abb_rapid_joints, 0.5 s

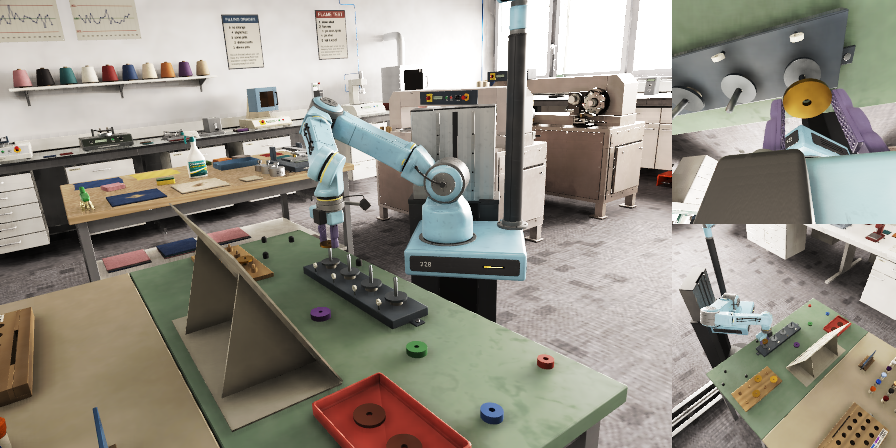R joints -86 -60 -94 126 -91 83 42, 364 -251 94, 0 0 -100, -64 -77 0, 47. Torso joints 524. Base. Camera 1408 132 481, -90 -32 -29, -31 95 -8
MoveAbsJ [-85.6,-60.5,-94.4,125.7,-90.9,83.2,42.2], vmax, fine, tool0;
g_MoveTo 46.9;
Set_torso [523.8];
Set_base [0.0,0.0,0.0];

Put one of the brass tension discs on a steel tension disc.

MoveAbsJ [-87.4,-63.4,-99.1,127.4,-95.4,79.9,46.4], vmax, fine, tool0;
g_MoveTo 38.9;
